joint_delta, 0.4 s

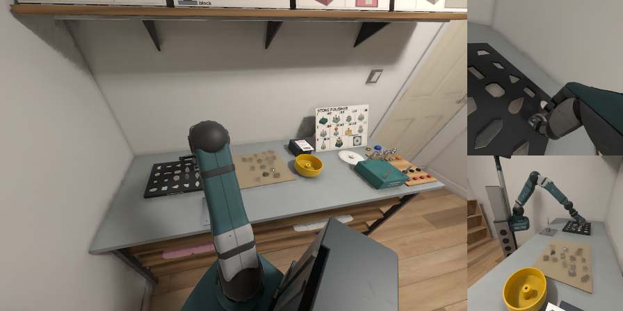R joints 30 32 101 9 10, 599 -289 808, 6 8 -99, 79 -62 0, 6, tips 15 32 125, 15 61 126, 7 44 64. Torso joints 480. Base. Head -51 39. Camera -6 106 1443, 49 -60 -63, -78 -63 0

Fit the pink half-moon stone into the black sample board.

R500505500492488494t501508498i501492498m500500500 E500500
